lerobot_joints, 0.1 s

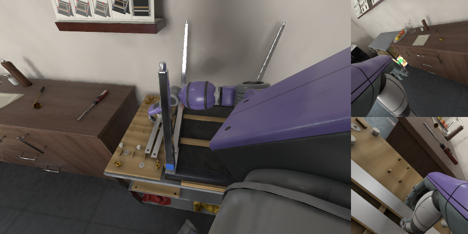R joints 64 67 -51 95 65 -40 -10, 535 -352 26, 9 -16 -98, 85 53 -1, 20, tips 15 26 124, 23 62 125, 6 62 125, -10 41 59. L joints 28 125 36 77 118 -89 8, 435 408 580, 0 0 -100, -100 0 0, 96, tips 15 12 123, 21 -106 124, 4 -106 125, -13 -107 122. Torso joints 384. Base. Head -50 45. Camera 153 -62 522, 45 -54 -71, -77 -64 0
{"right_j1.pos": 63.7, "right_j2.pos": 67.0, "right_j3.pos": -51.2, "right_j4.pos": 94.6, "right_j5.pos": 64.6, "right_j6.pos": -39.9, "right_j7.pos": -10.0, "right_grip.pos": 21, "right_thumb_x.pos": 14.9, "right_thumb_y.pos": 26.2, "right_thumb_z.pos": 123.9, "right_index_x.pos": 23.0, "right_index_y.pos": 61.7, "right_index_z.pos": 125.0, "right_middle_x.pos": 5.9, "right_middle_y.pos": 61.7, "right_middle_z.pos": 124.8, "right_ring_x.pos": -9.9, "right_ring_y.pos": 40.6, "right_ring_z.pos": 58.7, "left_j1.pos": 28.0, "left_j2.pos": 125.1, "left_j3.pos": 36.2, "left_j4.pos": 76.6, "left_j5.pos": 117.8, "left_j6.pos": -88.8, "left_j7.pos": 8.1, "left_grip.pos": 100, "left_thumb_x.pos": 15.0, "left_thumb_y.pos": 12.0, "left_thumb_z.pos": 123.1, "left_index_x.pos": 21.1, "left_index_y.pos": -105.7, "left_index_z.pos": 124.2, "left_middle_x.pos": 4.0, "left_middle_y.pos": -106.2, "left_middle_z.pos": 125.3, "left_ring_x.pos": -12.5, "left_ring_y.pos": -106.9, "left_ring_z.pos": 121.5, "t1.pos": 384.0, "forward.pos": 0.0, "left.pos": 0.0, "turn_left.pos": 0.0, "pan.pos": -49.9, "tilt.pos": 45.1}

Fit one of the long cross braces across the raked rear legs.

{"right_j1.pos": 64.3, "right_j2.pos": 67.7, "right_j3.pos": -50.6, "right_j4.pos": 96.1, "right_j5.pos": 64.7, "right_j6.pos": -41.3, "right_j7.pos": -9.2, "right_grip.pos": 6, "right_thumb_x.pos": 17.1, "right_thumb_y.pos": 49.8, "right_thumb_z.pos": 116.7, "right_index_x.pos": 21.5, "right_index_y.pos": 50.1, "right_index_z.pos": 121.1, "right_middle_x.pos": 5.4, "right_middle_y.pos": 50.1, "right_middle_z.pos": 119.9, "right_ring_x.pos": -9.9, "right_ring_y.pos": 41.3, "right_ring_z.pos": 57.4, "left_j1.pos": 28.0, "left_j2.pos": 125.1, "left_j3.pos": 36.2, "left_j4.pos": 76.6, "left_j5.pos": 117.8, "left_j6.pos": -88.8, "left_j7.pos": 8.1, "left_grip.pos": 100, "left_thumb_x.pos": 15.0, "left_thumb_y.pos": 12.0, "left_thumb_z.pos": 123.1, "left_index_x.pos": 21.1, "left_index_y.pos": -105.6, "left_index_z.pos": 124.2, "left_middle_x.pos": 4.0, "left_middle_y.pos": -106.2, "left_middle_z.pos": 125.3, "left_ring_x.pos": -12.5, "left_ring_y.pos": -106.9, "left_ring_z.pos": 121.5, "t1.pos": 384.0, "forward.pos": 0.1, "left.pos": 0.1, "turn_left.pos": 0.0, "pan.pos": -49.9, "tilt.pos": 45.1}
